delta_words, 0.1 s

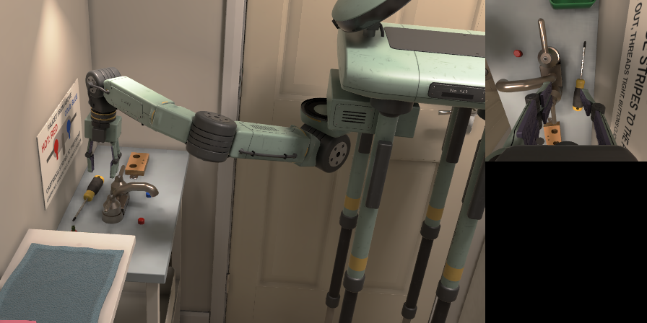R -322 833 1408, -6 100 0, -99 -6 8, 50. Camera 954, 3 49 87, 100 -6 0

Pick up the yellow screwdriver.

R left 24 down 7 away 44 cw 2 tipleft 3
